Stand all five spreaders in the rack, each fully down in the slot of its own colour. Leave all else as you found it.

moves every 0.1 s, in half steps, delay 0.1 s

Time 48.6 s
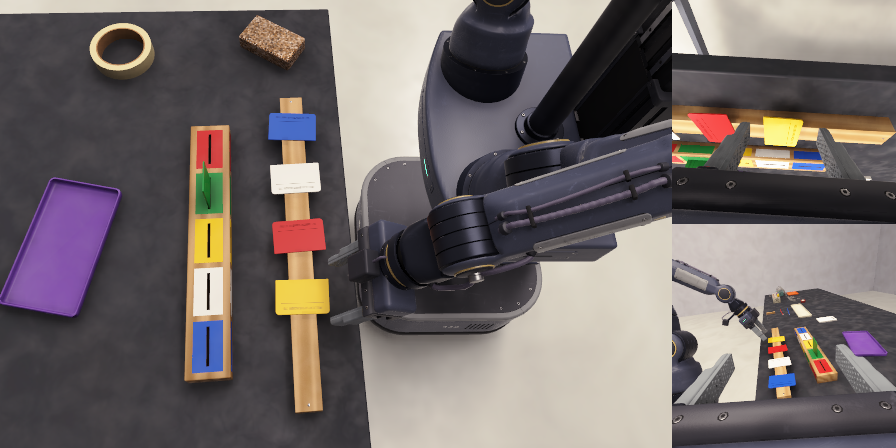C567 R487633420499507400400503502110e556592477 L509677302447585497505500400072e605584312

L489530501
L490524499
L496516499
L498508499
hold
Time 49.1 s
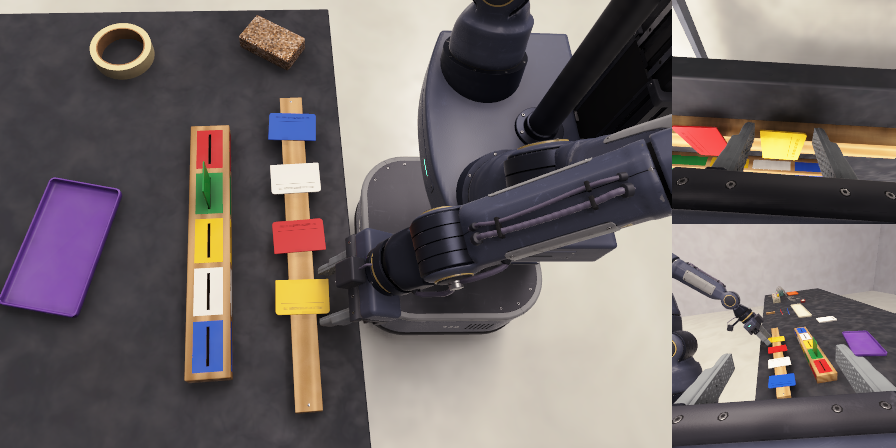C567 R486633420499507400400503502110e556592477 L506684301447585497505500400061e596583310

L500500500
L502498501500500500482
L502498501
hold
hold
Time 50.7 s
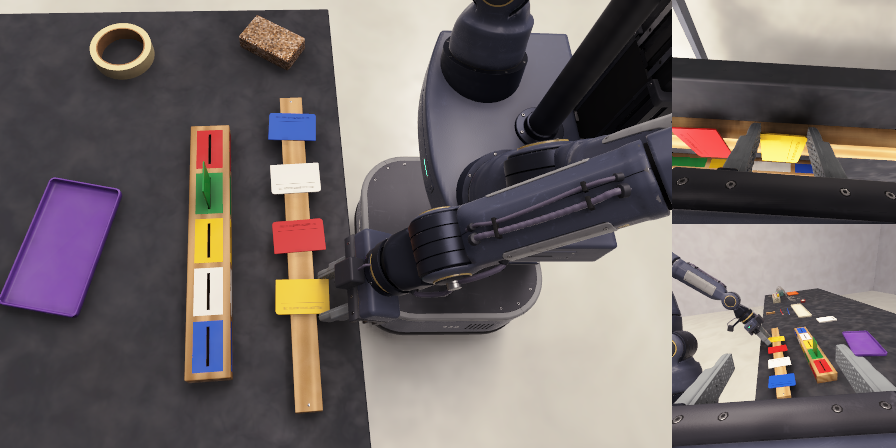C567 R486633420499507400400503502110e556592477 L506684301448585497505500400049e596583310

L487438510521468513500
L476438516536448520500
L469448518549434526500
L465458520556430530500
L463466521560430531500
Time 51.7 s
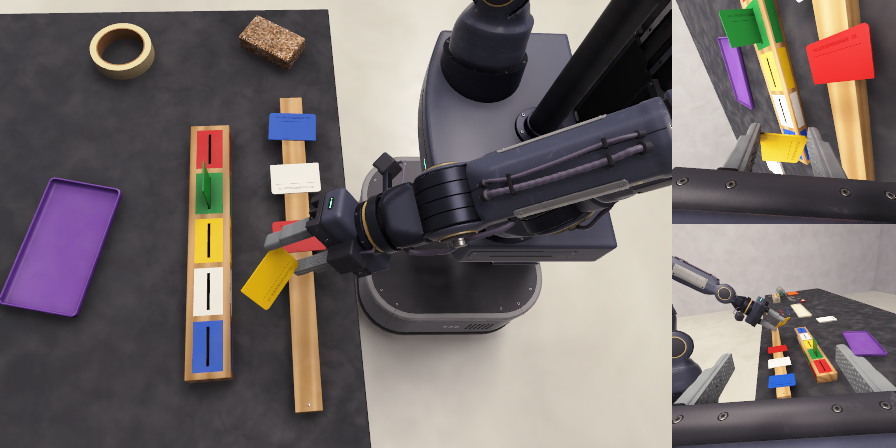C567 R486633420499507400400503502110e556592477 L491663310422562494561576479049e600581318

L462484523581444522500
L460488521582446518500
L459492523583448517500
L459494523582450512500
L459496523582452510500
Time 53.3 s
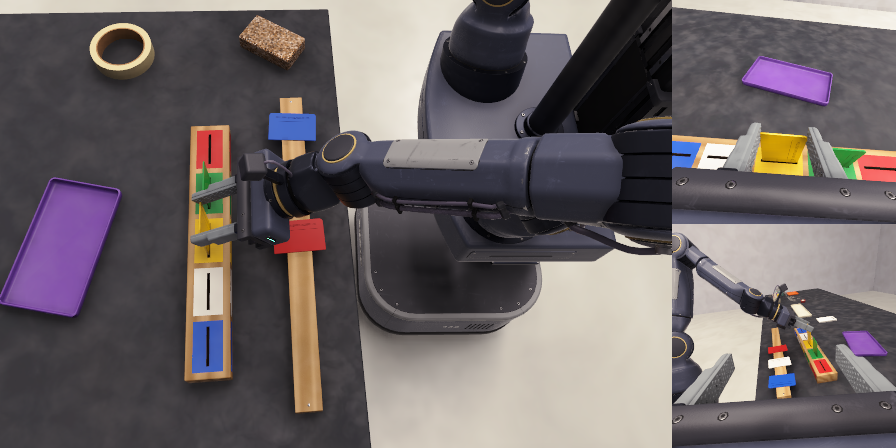C567 R487633420499507400400503502110e556592477 L463665321416553493492500600049e570587300

L503500497
L503502497
L503506500
L502510501
L501510498
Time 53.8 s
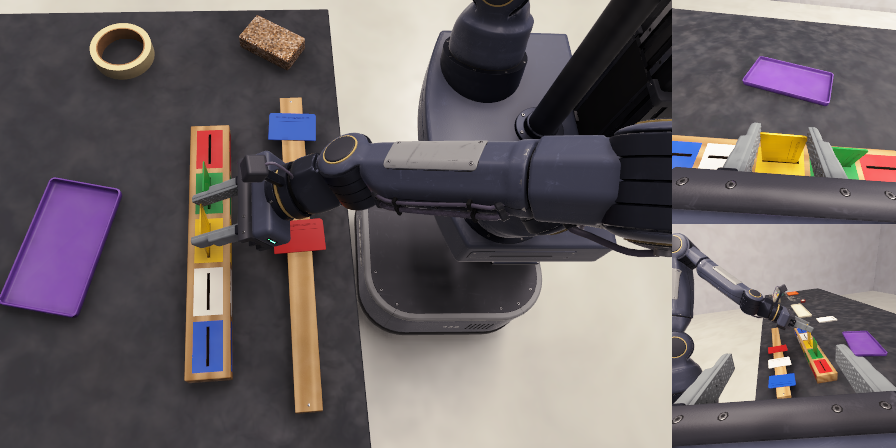C567 R487633420499507400400503502110e556592477 L463666321415553493492500600049e570588299

L501510498
L503508500
L502510501
L502510501
L501510498
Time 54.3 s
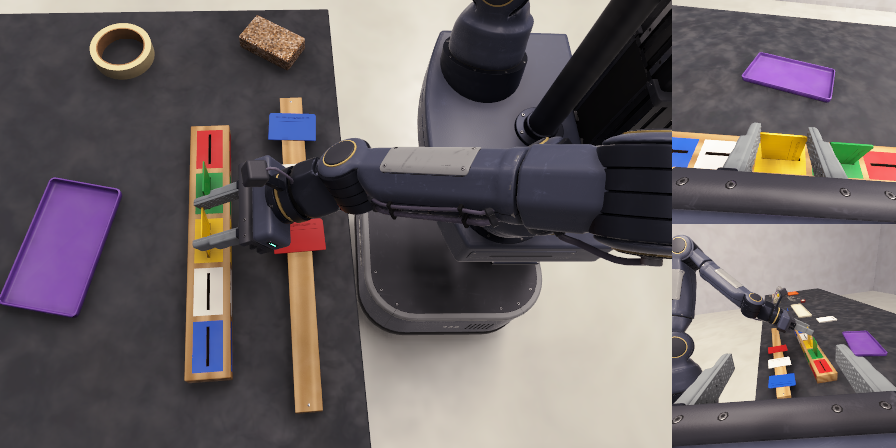C567 R487633420499507400400503502110e556592477 L463668321415553493492500600049e567589298

L503510500
L503510500
L503510500
L503498500
hold
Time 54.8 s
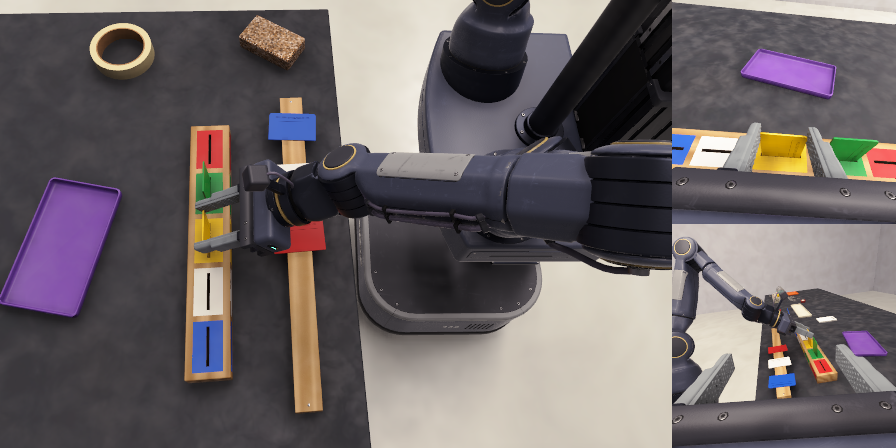C567 R487633420499507400400503502110e556592477 L463671321415552493492500600049e566590296

hold
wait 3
L501498498500500500512
hold
hold
hold
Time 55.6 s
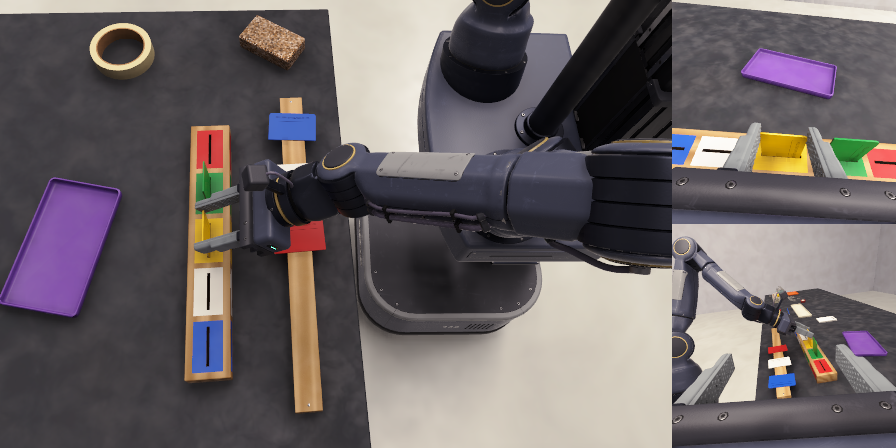C567 R487633420499507400400503502110e556592477 L463671321415553493492500600049e566590297

hold
hold
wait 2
L510494501
L520488501497502500500
L537476503485510503500
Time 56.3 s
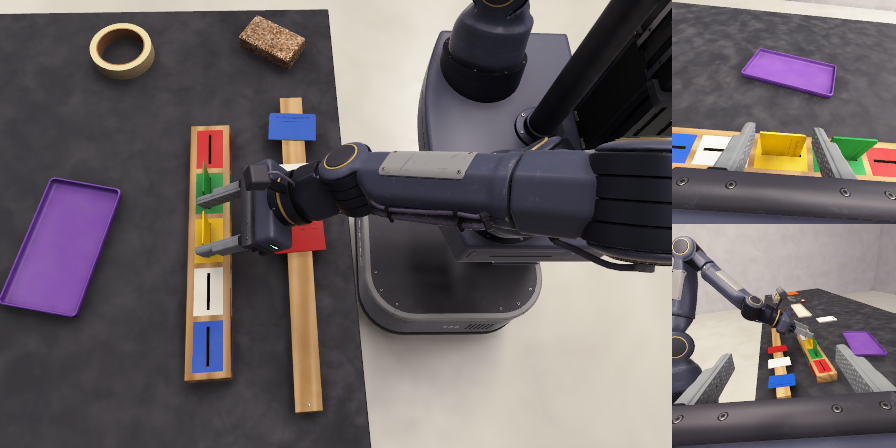C567 R486633420499507400400503502110e556592477 L464670321415553493492501600061e567590297

L554468505469518502511
L561472505448530500500
L559480506429542500500
L553490503420546495500
L548496502420546492500
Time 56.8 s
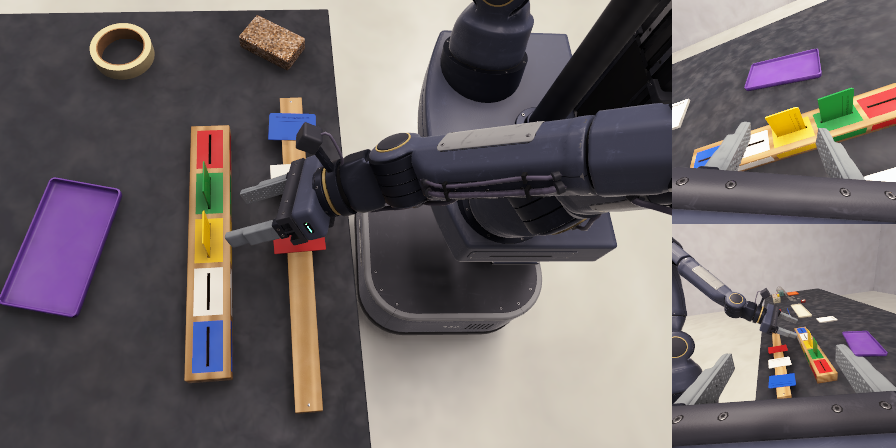C567 R487633420499507400400503501110e556592477 L477664322413549493517543589072e582583306

L546500505418548488500
L544504504418548485500
L541506504421550482500
L540506503423552479500e536488568
L538508501425554477500e532488594
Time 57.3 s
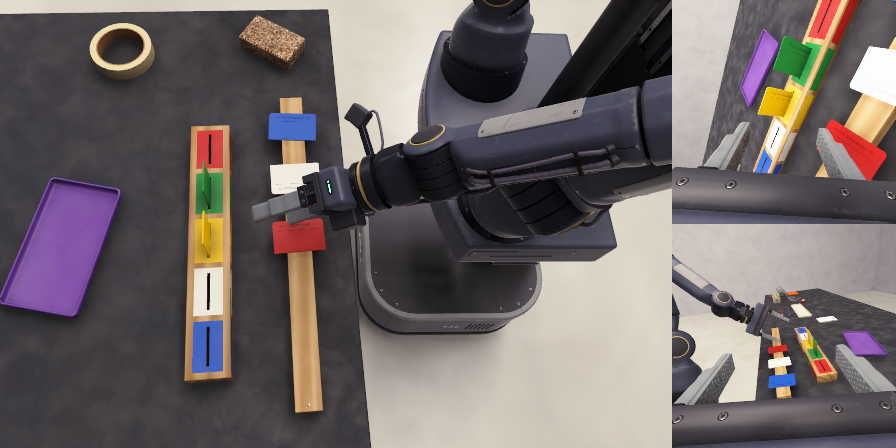C567 R486633420499507400400503502110e556592477 L489665324417556493553582523072e594581316

L537512503426556476500
L539514504428558473500
L538512501431560470500
L538514501437564469500
L537516503440566469500
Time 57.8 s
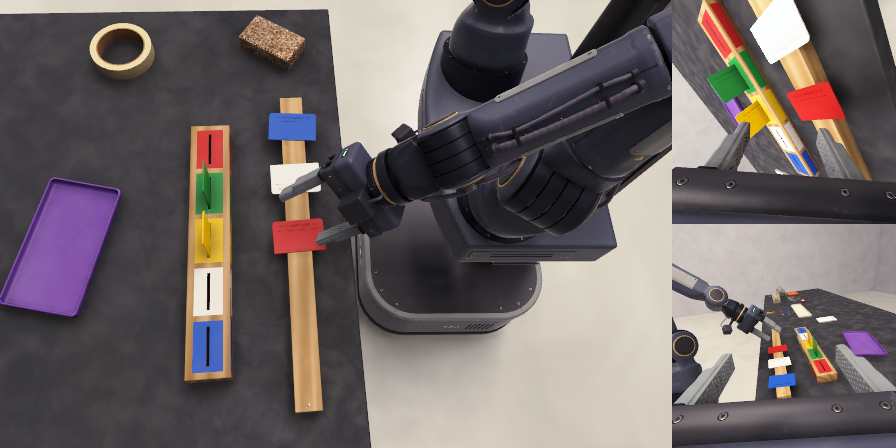C567 R486633420499507400400503502110e556592477 L498668325429570492560555442072e601579340

L536518502444566470500
L534520500448566468500
L528520501458558472500
L523520501470546480500
L516518500482528487500
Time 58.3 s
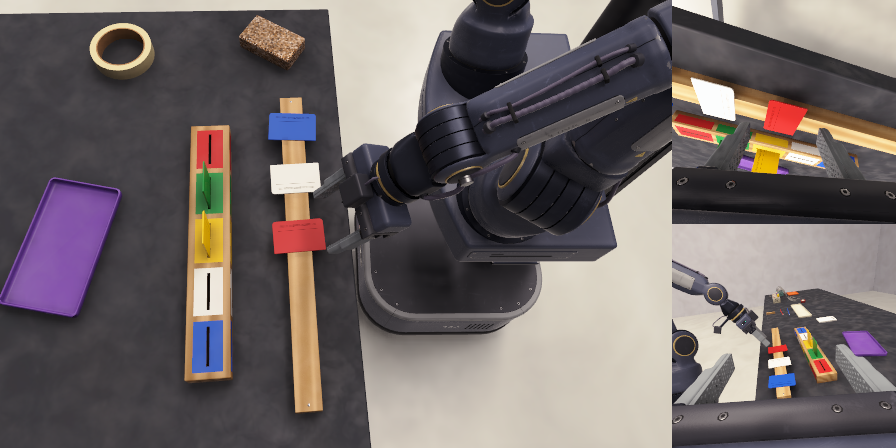C567 R486633420499507400400503502110e556592477 L506673325446584493522506403072e602580343

L510516501492514493500
hold
hold
L501500498
hold
hold
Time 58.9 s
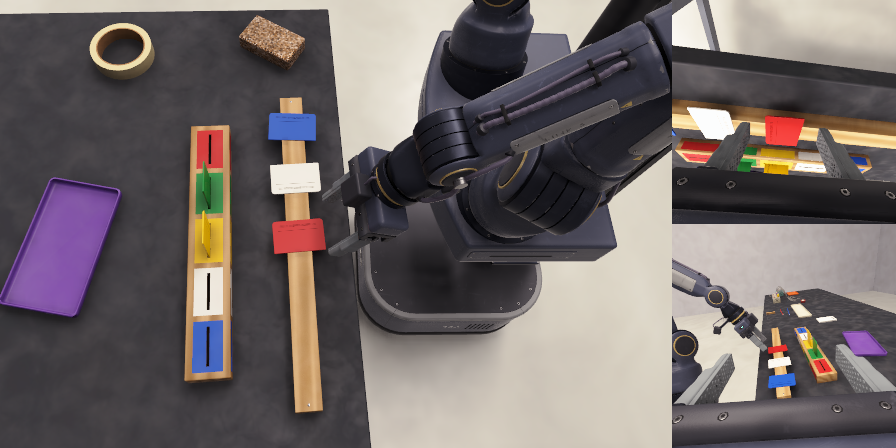C567 R486633420499507400400503502110e556592477 L508676326449586494512500401072e600579340

L498504499499500502500
L496510499
L491522498
L487530497502500501489
L487528497
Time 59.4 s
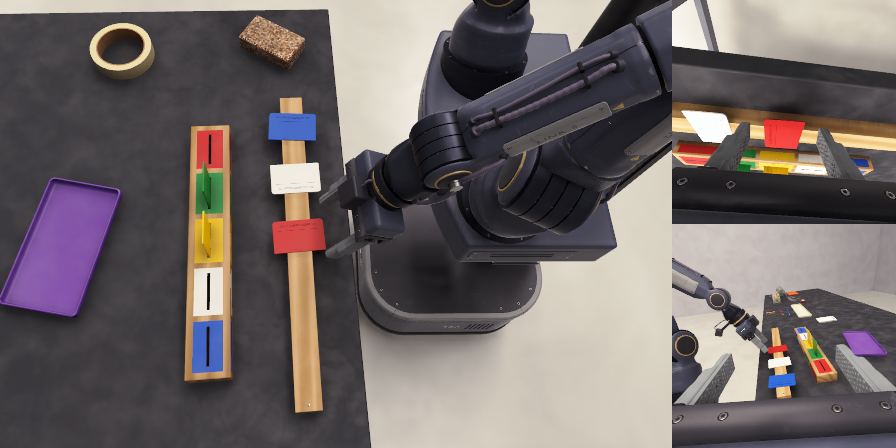C567 R487633420499507400400503502110e556592477 L507679325448585493512499401072e596578339

L491524498
L496516499
L498508499
L500502500
hold
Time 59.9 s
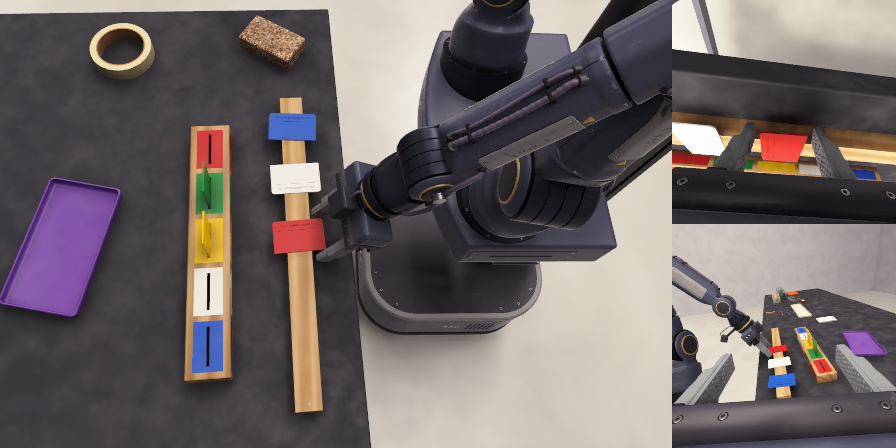C567 R486633420499507400400503502110e556592477 L504684325448585494512500401061e588578336

hold
L501498498500500500482
hold
hold
hold
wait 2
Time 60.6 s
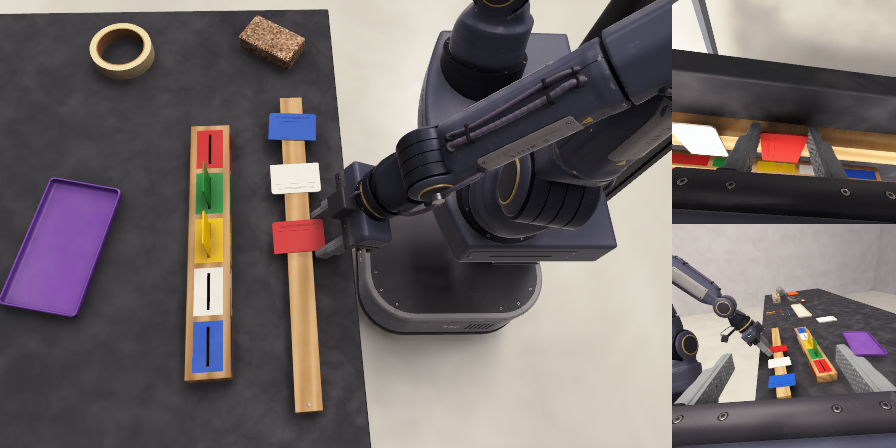C567 R486633420499507400400503502110e556592477 L504684325448585494512500401049e588578336

hold
L503500500500500500493
L503500500500500500504
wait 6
Le499500492
Le500500482
L501500498e501500480
Le503502479
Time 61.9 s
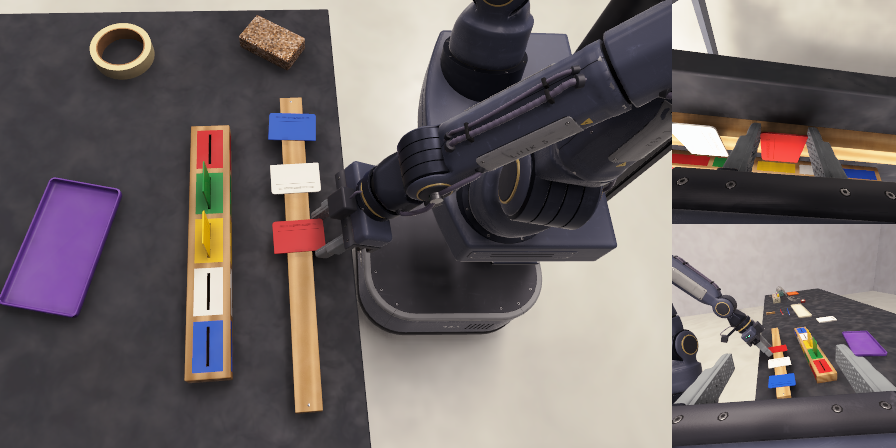C567 R486633420499507400400503502110e556592477 L504684325448585494512500401049e588578334

Le501502477
Le501502477
Le501502474
Le502504473
Le502504473
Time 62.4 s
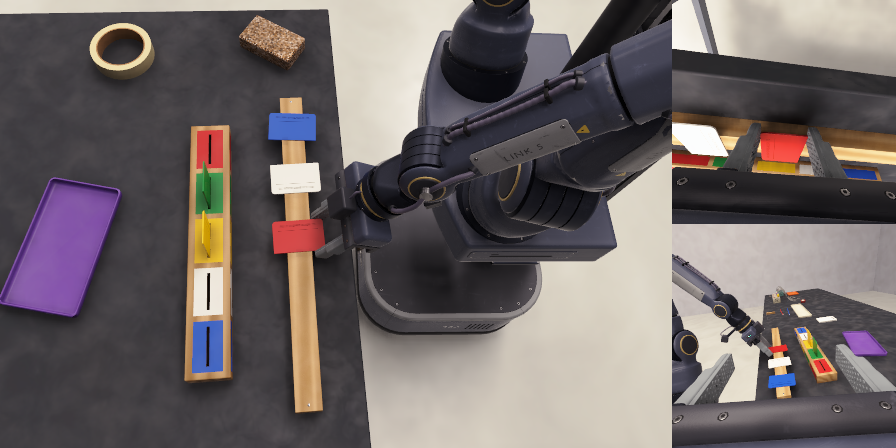C567 R486633420499507400400503502110e556592477 L504684325448585494512500401049e589578328

Le501504472
Le501504469
Le502506467
Le501506469
Le501506469
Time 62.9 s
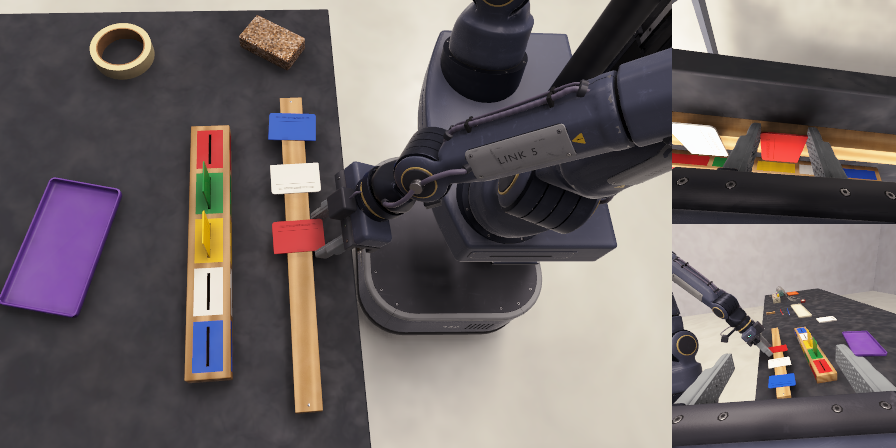C567 R486633420499507400400503502110e556592477 L504684325448585494512500401049e589579321

Le501506472
Le500506476
hold
Le500506482
hold
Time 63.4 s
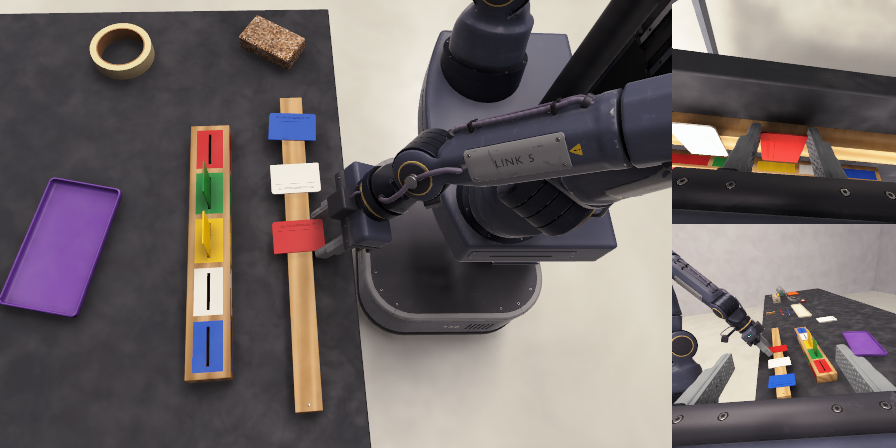C567 R486633420499507400400503502110e556592477 L504684325448585494512500401049e590581315

Le497504485
hold
Le498504487
hold
hold
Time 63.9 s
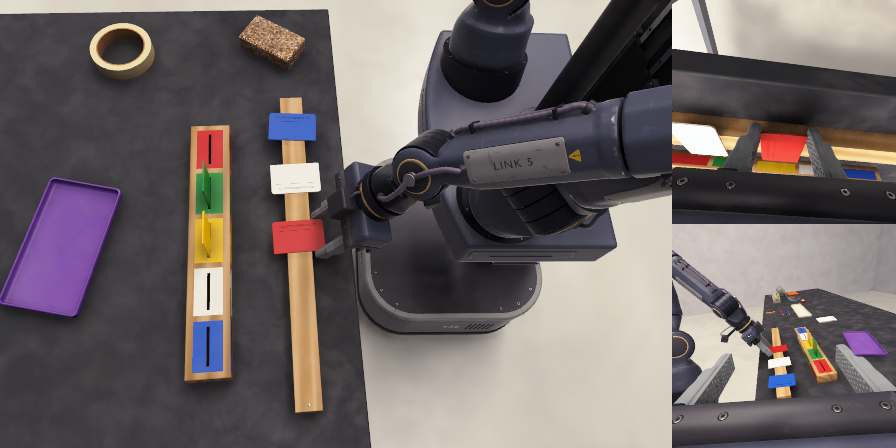C567 R486633420499507400400503502110e556592477 L504684325448585494512500401049e590582311

L501494498e504502493
L501484498497500500500e514504493
L496464505492512503500e528502501
L490444512483526507500
L479436521468544512500
